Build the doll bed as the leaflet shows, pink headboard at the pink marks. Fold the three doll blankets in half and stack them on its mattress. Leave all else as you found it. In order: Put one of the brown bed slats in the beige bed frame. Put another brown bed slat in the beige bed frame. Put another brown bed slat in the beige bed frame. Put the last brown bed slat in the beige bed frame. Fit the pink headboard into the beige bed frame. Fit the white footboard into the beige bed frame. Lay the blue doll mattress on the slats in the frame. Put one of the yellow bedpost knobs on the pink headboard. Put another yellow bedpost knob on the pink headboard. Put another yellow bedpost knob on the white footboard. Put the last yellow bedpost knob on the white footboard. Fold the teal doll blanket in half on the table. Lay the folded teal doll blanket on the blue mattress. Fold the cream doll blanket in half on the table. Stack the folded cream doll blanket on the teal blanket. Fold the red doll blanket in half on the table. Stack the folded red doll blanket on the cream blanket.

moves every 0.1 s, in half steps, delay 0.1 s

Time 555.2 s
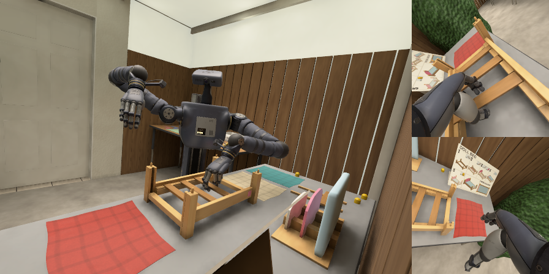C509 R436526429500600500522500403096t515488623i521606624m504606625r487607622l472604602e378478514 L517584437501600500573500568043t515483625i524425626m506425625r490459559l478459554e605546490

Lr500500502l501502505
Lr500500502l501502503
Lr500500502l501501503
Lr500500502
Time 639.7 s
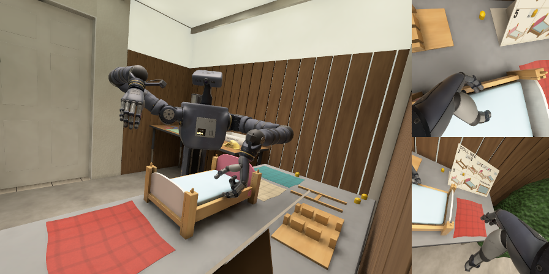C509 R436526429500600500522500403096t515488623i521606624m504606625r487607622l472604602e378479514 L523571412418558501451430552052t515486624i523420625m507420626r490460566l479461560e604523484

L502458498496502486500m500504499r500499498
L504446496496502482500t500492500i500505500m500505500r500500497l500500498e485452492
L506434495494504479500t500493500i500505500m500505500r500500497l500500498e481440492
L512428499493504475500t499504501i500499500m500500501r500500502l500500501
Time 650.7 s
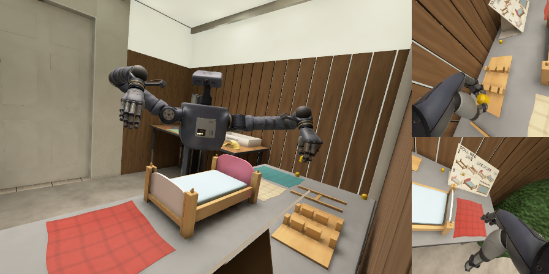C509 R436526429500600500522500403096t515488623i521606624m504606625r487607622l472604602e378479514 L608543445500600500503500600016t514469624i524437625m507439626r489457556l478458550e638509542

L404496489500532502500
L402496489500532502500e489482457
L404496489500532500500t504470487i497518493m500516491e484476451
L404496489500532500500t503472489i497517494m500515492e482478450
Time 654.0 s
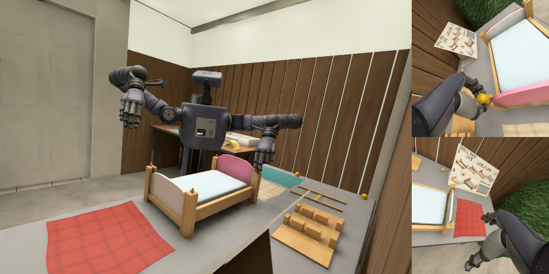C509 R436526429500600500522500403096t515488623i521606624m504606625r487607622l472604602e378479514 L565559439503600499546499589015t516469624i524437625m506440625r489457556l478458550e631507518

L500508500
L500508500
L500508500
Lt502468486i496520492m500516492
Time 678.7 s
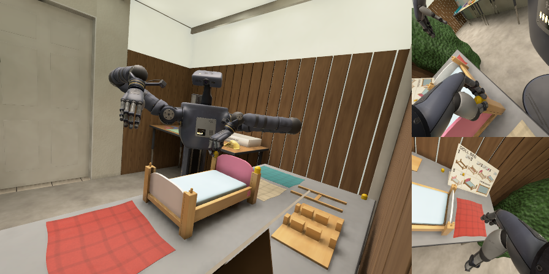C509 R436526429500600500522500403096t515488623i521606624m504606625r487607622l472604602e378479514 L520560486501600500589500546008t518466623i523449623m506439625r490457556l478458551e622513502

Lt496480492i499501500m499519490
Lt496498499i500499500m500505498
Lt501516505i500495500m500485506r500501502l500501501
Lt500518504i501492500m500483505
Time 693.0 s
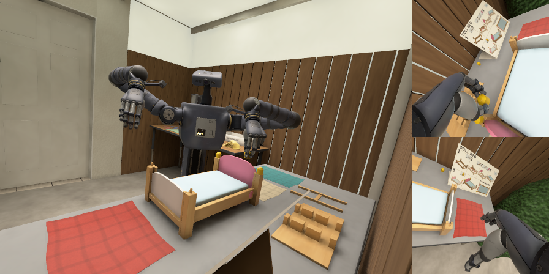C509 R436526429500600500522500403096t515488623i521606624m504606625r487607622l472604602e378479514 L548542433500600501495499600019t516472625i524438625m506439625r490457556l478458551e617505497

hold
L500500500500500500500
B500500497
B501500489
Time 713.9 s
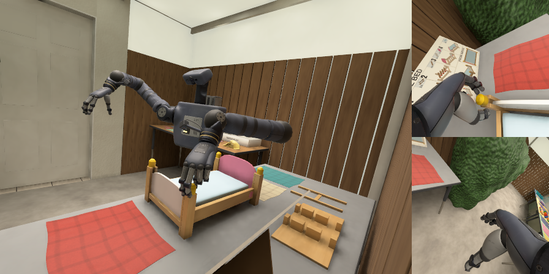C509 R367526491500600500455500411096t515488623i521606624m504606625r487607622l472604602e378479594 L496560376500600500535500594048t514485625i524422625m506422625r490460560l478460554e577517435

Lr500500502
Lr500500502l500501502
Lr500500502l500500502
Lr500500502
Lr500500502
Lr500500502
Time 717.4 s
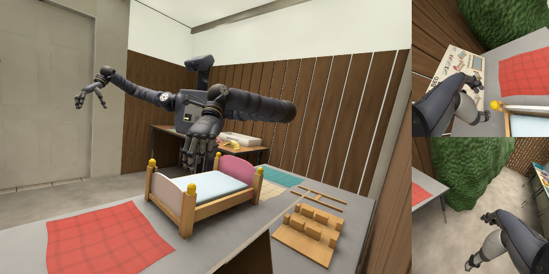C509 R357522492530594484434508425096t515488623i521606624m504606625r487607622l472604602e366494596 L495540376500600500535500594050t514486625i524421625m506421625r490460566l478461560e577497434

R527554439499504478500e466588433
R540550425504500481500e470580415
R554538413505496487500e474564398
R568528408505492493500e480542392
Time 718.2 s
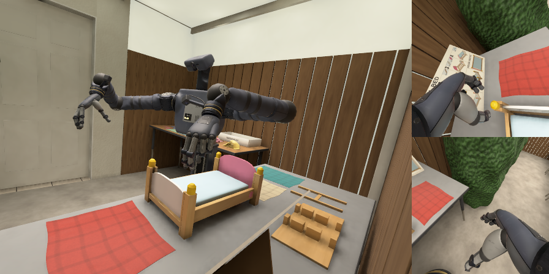C509 R383535456541591495442522422096t515488623i521606624m504606625r487607622l472604602e358513551 L495540376500600500535500594050t514486625i524421625m506421625r490460566l478461560e577497434

R582482428506492519500e516466390
R577478437505492526500e522456397
R568474446503492528500e526452410
R559474455501494526500e527450422
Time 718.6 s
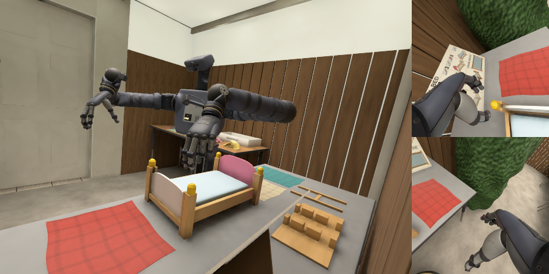C509 R400530442524597502444516419096t515488623i521606624m504606625r487607622l472604602e363504528 L496540376500600500535500594050t514486625i524421625m506421625r490460566l478461560e577497434

R550476464499498526500e531450434
R543476471497498525500e528454448
R533478476496498521500e527462457
R524482483498500516500e523466469
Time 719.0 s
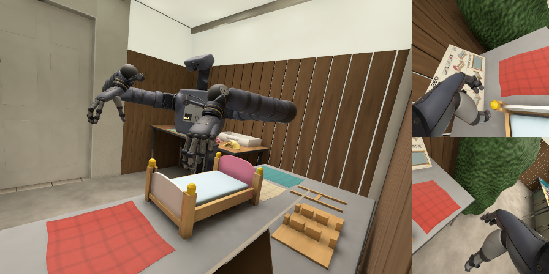C509 R408525435506600501443504418096t515488623i521606624m504606625r487607622l472604602e369495516 L496540376500600500535500594050t514486625i524421625m506421625r490460566l478461560e577497434

R517488488499500512500
R509494495499500508500
R504496498
hold
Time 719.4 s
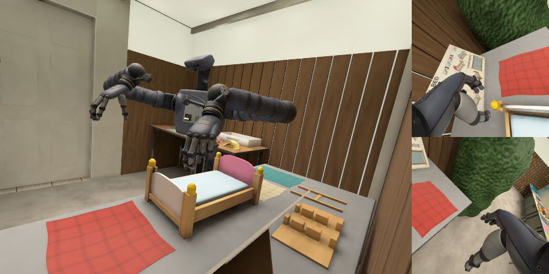C509 R411524433500600500443500418096t515488623i521606624m504606625r487607622l472604602e371491513 L496540376500600500535500594050t514486625i524421625m506421625r490460566l478461560e577497434

hold
Lt500501500i499499500
Lt500506501i499493502m500496501r500500503
Lt500515501i498483501m499488501r500501521l502504511
Lt501521499i498481499m499480500r498478548l500493536
Lt501520498i498484498m498479499r497447551l495462547
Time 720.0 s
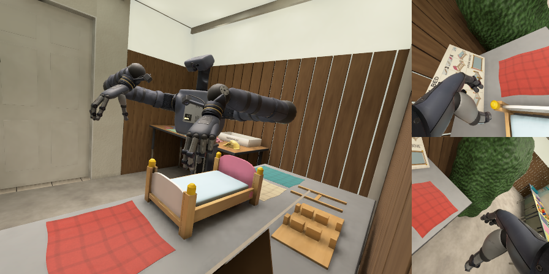C509 R411524433500600500443500418096t515488623i521606624m504606625r487607622l472604602e371491513 L496540376500600500535500594071t514496626i523408627m506412626r490462580l480464567e577497434

Li499489498m499485499r497435531l491434529
Lr500460508l493449508
Lr500480498l499474495
Ll500490495
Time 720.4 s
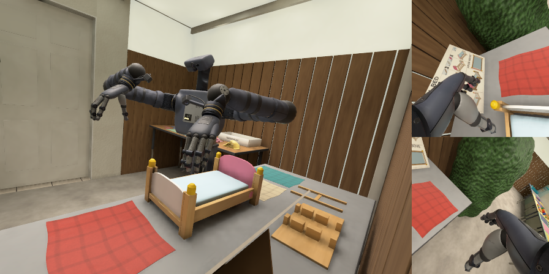C509 R411524433500600500443500418096t515488623i521606624m504606625r487607622l472604602e371491513 L496540376500600500535500594096t515512623i521396625m504394625r487400623l471403606e577497434

Lr500495499
hold
hold
B500500501
B500500505
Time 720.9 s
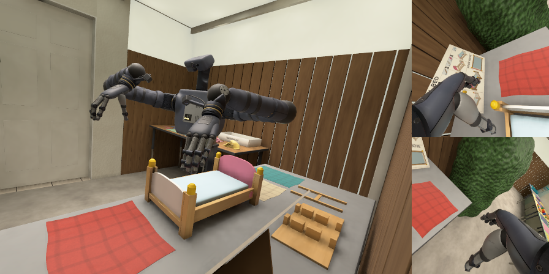C509 R411524433500600500443500418096t515488623i521606624m504606625r487607622l472604602e371491513 L496540376500600500535500594096t515512623i521396625m504394625r487393622l472395602e577497435

B500500511
B500500518
B500500525
L502500500 B500500530
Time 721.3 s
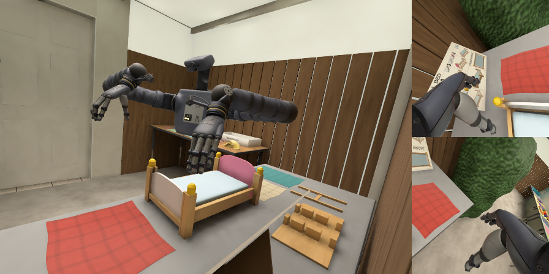C509 R415524430500600500446500416096t515488623i521606624m504606625r487607622l472604602e373491507 L502540376500600500531500595096t515512623i521396625m504394625r487393622l472395602e583497439

R502500500 L502500500 B500500535
R502500500 L502500500 B500500540
B500500546
B500500551
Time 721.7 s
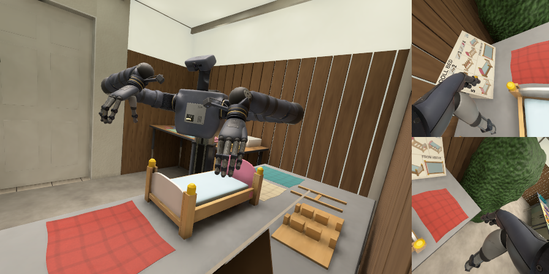C509 R429524421500600500456500410096t515488623i521606624m504606625r487607622l472604602e379491492 L522540377500600500521500598096t515512623i521396625m504394625r487393622l472395602e595497450

R502500500 L502500502 B500500556
L502500502 B500500560
R502498500 B500500564
B500500568
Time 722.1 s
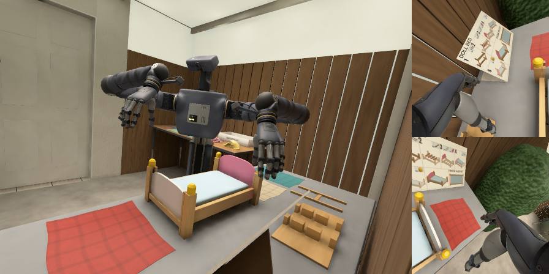C509 R453524411500600500472500404096t515488623i521606624m504606625r487607622l472604602e392491472 L552540384500600500503500600096t515512623i521396625m504394625r487393622l472395602e612497469

B500500572
B500500575
L502500502 B500500577
B500500579
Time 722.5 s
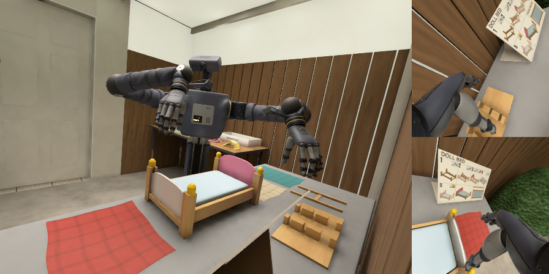C509 R484523405500600500494500400096t515488623i521606624m504606625r487607622l472604602e412491450 L587540400500600500481500598096t515512623i521396625m504394625r487393622l472395602e627497497

R500500502 B500500582
B500500583
B500500584
R500500500 B500500585
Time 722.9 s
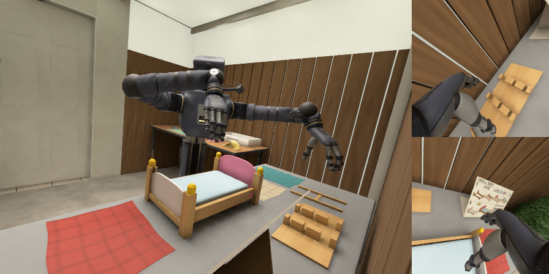C509 R520524406500600500519500402096t515488623i521606624m504606625r487607622l472604602e440491432 L621541427500600500457500590096t515512623i521396625m504394625r487393622l472395602e636497531

B500500586
B500500585
B500500584
B500500584
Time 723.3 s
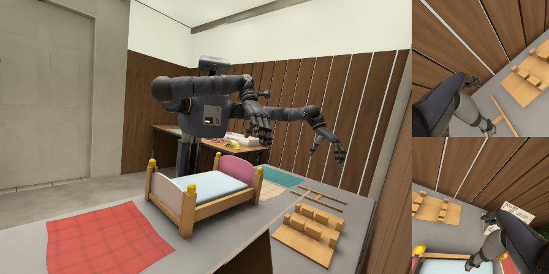C509 R557524417500600500544500410096t515488623i521606624m504606625r487607622l472604602e472491421 L648541463500600500436500576096t515512623i521396625m504394625r487393622l472395602e636497567

B500500582
B500500580
B500500577
B500500575
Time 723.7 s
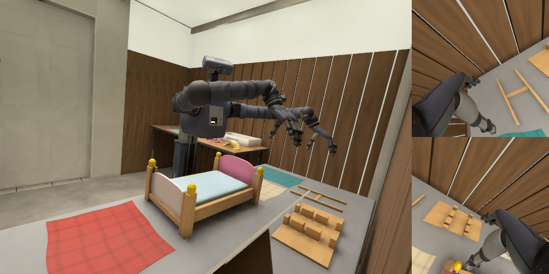C509 R587524435500600500564500423096t515488623i521606624m504606625r487607622l472604602e504491418 L665541503500600500419500558096t515512623i521396625m504394625r487393622l472395602e627497601

B500500572
B500500568
B500500564
L500498498 B500500560
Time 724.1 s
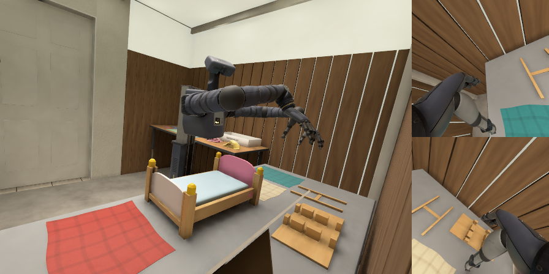C509 R610524457500600500579500439096t515488623i521606624m504606625r487607622l472604602e531491423 L671540540500600500408500540096t515512623i521396625m504394625r487393622l472395602e614497627

B500500555
B500500550
R498500498 L500500498 B500500546
B500500541
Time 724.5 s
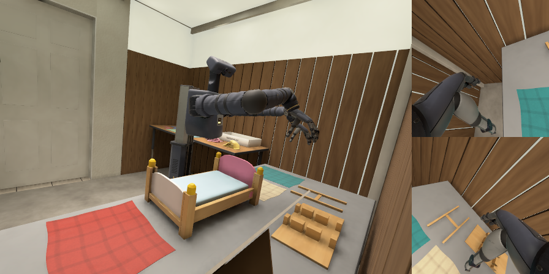C509 R623524477500600500588500453096t515488623i521606624m504606625r487607622l472604602e550491429 L670540568500600500403500524096t515512623i521396625m504394625r487393622l472395602e600497644

B500500535
R500500498 B500500529
L500500498 B500500523
B500500517
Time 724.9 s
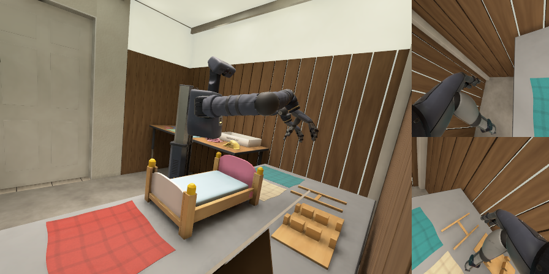C509 R630524490500600500593500462096t515488623i521606624m504606625r487607622l472604602e561491435 L667540586500600500401500514096t515512623i521396625m504394625r487393622l472395602e591497653

R498500498 L500500496 B500500512
hold
R500500498 B494500501
B480500499
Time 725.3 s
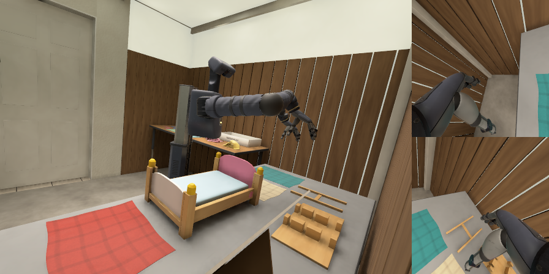C509 R631524494500600500594500465096t515488623i521606624m504606625r487607622l472604602e563491436 L666541590500600500401500511096t515512623i521396625m504394625r487393622l472395602e588497655

B465500499
B454500500
B450500500
B454500500
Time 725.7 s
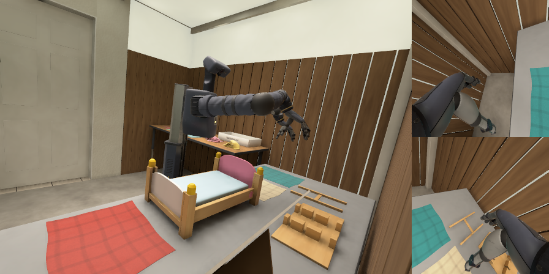C509 R616524497500600500594500465096t515488623i521606624m504606625r487607622l472604602e545491440 L651541593500600500401500511096t515512623i521396625m504394625r487393622l472395602e570497659

B466500499
B483500499
hold
hold
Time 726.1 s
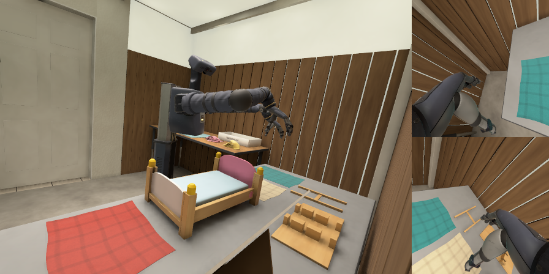C509 R603523500501600500593499464096t515488623i521606624m504606625r487607622l472604602e535491442 L638540596501600500401500511096t515512623i521396625m504394625r487393622l472395602e562497660

hold
hold
hold
hold
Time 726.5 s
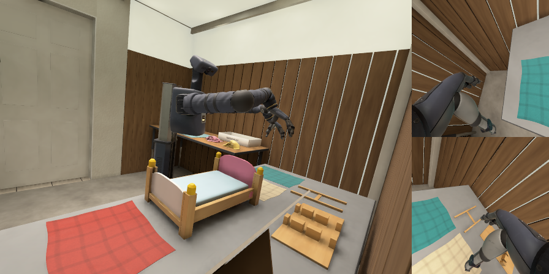C509 R603523499500600500593500465096t515488623i521606624m504606625r487607622l472604602e536491442 L638540596500600500401500511096t515512623i521396625m504394625r487393622l472395602e562497660

hold
hold
hold
hold
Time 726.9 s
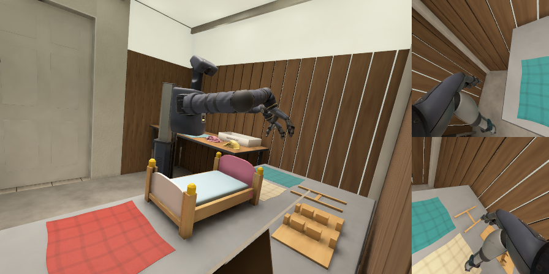C509 R604524499500600500593500465096t515488623i521606624m504606625r487607622l472604602e536491442 L639541596500600500401500511096t515512623i521396625m504394625r487393622l472395602e562497660

hold
hold
hold
hold
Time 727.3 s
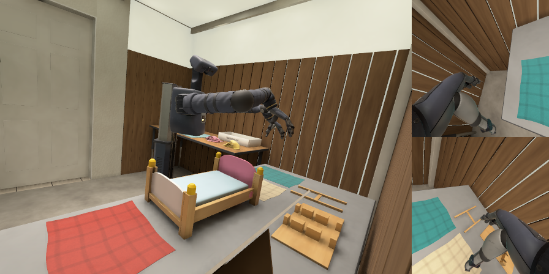C509 R604524499500600500593500465096t515488623i521606624m504606625r487607622l472604602e536491442 L639540596500600500401500511096t515512623i521396625m504394625r487393622l472395602e562497660

hold
hold
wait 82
R501510506t500507501i500493501m500492500r500493500l500495503 L501506494500504500500t500487502i500507501m500507500r500507500l501505503
R503522512500502500500t500512501i500488501m500488500r500488500l500491505 L502512486500510500500t500483502i500512501m500512500r500512500l501509505
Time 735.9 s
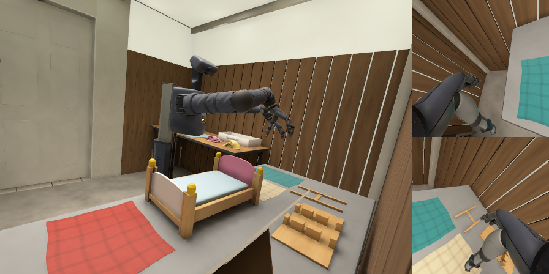C509 R604524500500600500593500464096t515490624i521604625m504604625r488605622l472603603e536492442 L639541595500600500401500512096t515510624i521398626m504395625r487395622l472396603e562498660

R506536519500504500500t500512501i500486501m500488500r500488500l501491504 L505520477500518500500t500485501m500512500r500511500l501509504
R509546525500506500500t500512500i500489500m500488500r500488500l501490504 L509528471500524500500t500489500i500505498m500512500r500511500l500509504
R510556533500508500500t500502500i500501500m500499500r500494500l500495502 L508534463500530500500t499496500i500506499m500511500r500511500l500507503
R510562537500508500500t500513500i500495500m500497500r500494500l500495502 L509538459500532500500t499496500i500503500m500505500r500504500l500507502
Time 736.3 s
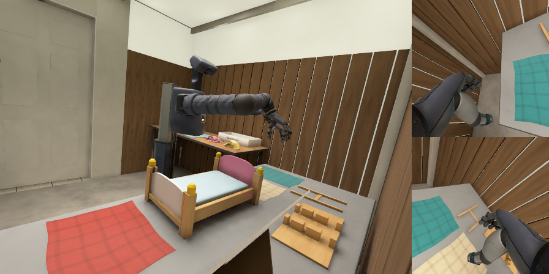C509 R605534505500600500592500460071t515504624i521590626m504590625r488590622l472591608e540496446 L640546589500600501404500530067t515493625i521410625m504412625r487411622l472408608e564500658

R511566539500508500500t500504500i500497500m500496500r500497500l500496501 L509540459500532500500t500498500i500505500m500504500r500504500
R512566537500508500500t500504500i500497500m500495500r500496500e524528533 L509538457500534500500i500501500m499500500
R510566537500508500500i500497500m500495500l500498500e522524534 L509538457498534500500t500495500i500503500m500502500
R511566539500508498500t501514499i500494500 L509538459498534498500t500501500i500501500m500501500e519516472
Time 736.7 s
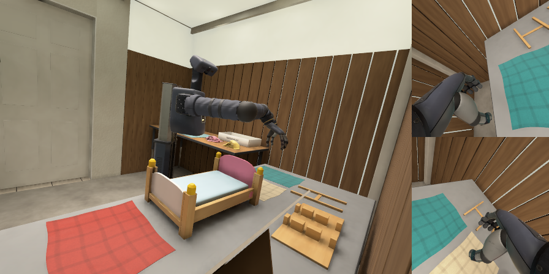C509 R608548514500600500589500455062t515509625i521587626m504586625r488585622l473587609e545502454 L642555579500600500415499553061t515490625i521414626m504415625r487415622l473413609e568504652

R511566539500508498500t500501500i500499500 L509540459500534498500t500496500i500503500m500503500
R510564537500508500500t500508499i500496499m500496499 L511538458500534500500t500502500i500501500m500501500
R510566537500508500500t499493500i500501500m500499500 L509540457500532500500
R510568535500508500500i500501500m500501500 L509540457498532500500m500499500
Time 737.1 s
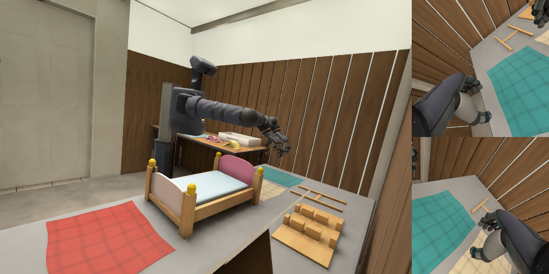C509 R610563522500600500586500450052t515516624i521582625m504583625r488585622l472587609e550510463 L645564570500600501431499572059t515490625i521416626m504416625r487415622l473413609e573509644

R510570531500506500500 L509544457498534500500
R507572525500506500500m500501500 L510552461500534498500
R504572516e503536528 L508568465500528498500
R503572508500502498500e498532516 L507582473500520500500
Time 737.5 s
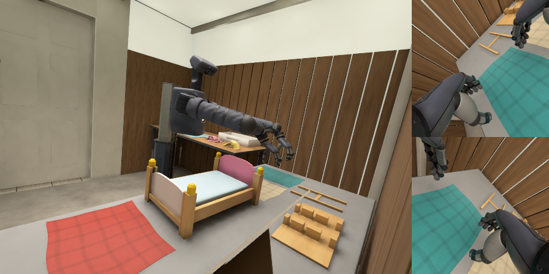C509 R612579528499600500584500446059t515510624i521584626m504584625r488585622l472587609e551519471 L647576562500600500450500587060t515490625i521416626m504416625r487415622l473413609e576517633

R500564502e497530512 L504578485500510500500
R498554502 L500564496
R500536500 L498544502
R498522500 L500528502
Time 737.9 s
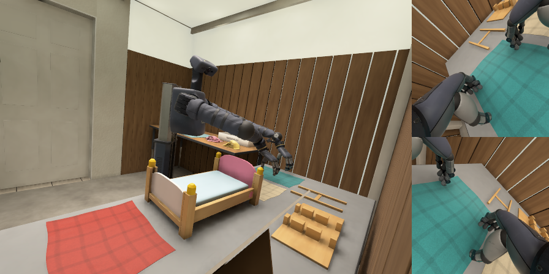C509 R612591528500600500584500446060t515510624i521584626m504584625r488585622l472587609e551525473 L647590560500600500454500589060t515490625i521416626m504416625r487415622l473413609e576525628

R500510500 L500514500
hold
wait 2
R500502500 L500502500
R500506500 L500506500
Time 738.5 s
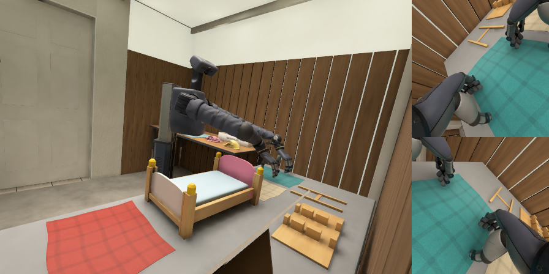C509 R612592528500600500584500446060t515510624i521584626m504584625r488585622l472587609e550526473 L647592560500600500454500589060t515490625i521416626m504416625r487415622l473413609e576526627

R500510500 L500510500500500498500
R498510500498500498500 L500512500498500498500
R498512500 L500512500
R500512500 L498510500498500498500
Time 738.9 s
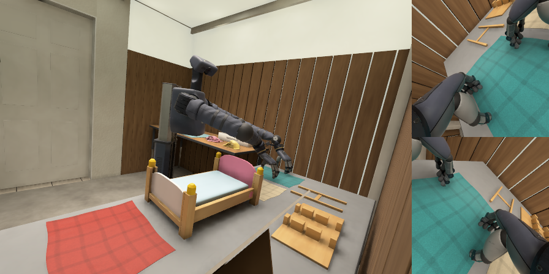C509 R612594528501600499584499446060t515510624i521584626m504584625r488585622l472587609e550527474 L647594560501600499454501589060t515490625i521416626m504416625r487415622l473413609e575528627

R500508500 L498508500
R500504500 L500506500
R500504500
hold
